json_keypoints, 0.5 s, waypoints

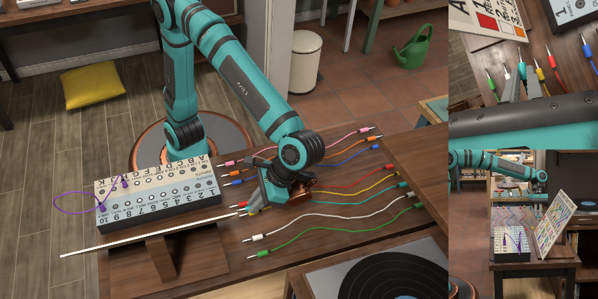R 594 282 890, 9 -48 -87, -99 -17 -1, 13. Camera 1148 280 1726, -67 -7 -74, -5 100 -6
{"arm": {"points": [583.3, 339.9, 994.6, 609.9, 284.9, 890.0, 577.9, 279.4, 889.9]}}

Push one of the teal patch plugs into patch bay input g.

{"arm": {"points": [566.5, 171.5, 1073.4, 575.5, 165.4, 953.4, 555.9, 171.2, 953.4]}}
